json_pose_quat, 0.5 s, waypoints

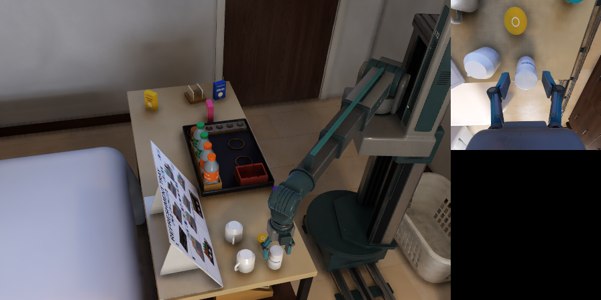R 501 671 68, 0 0 -100, -97 -24 0, 62. Base. Camera 703 1532 1225, -3 -75 -66, -100 0 4
{"arm": {"position": [0.501, 0.671, 0.068], "rotation": [0.000, -0.786, 0.618, 0.001], "gripper": 0.062}, "base": [0.000, 0.000, 0.000]}

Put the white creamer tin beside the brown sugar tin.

{"arm": {"rotation": [0.000, -0.787, 0.616, 0.002], "gripper": 0.038}, "base": [0.000, 0.001, 0.000]}
